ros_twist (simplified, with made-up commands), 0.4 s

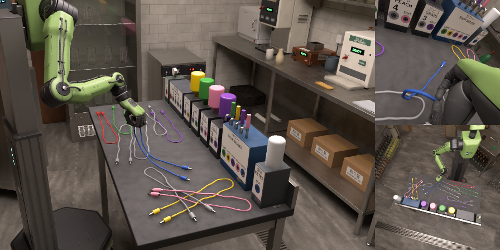R 282 -356 141, -6 5 -100, 57 -82 -8, 0, tips 18 35 106, 19 52 108, 6 44 67, -10 41 60. Base. Camera -400 -1655 845, 54 73 -42, 81 -58 4

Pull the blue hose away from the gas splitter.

twist: {linear: {x: -0.068, y: 0.120, z: -0.164}, angular: {x: 0.34, y: 0.05, z: 0.24}}
gripper: {position: 0.000}
thumb: {thumb_x: 0.000, thumb_y: 0.003, thumb_z: 0.000}
index: {index_x: 0.000, index_y: 0.000, index_z: 0.000}
middle: {middle_x: 0.000, middle_y: 0.000, middle_z: -0.003}
ring: {ring_x: 0.000, ring_y: 0.001, ring_z: -0.003}
cmd_vel: {linear: {x: 0.000, y: 0.000}, angular: {z: 0.000}}
